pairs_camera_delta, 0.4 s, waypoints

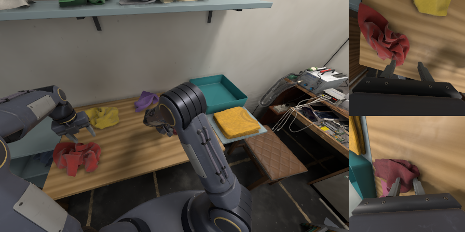R 1 69 778, 48 27 83, -63 77 12, 32. L -403 94 571, 0 68 73, 86 -37 34, 60. Base. Camera 1422, 0 -68 -73

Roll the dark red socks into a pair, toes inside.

R: position x=+6 y=+1 z=+8 rotation rx=+0.5 ry=+0.6 rz=-0.2 grip=-6 | L: position x=+0 y=-1 z=+1 rotation rx=-0.1 ry=+0.0 rz=+0.0 | base forward=+0 left=+0 turn_left=+0.0
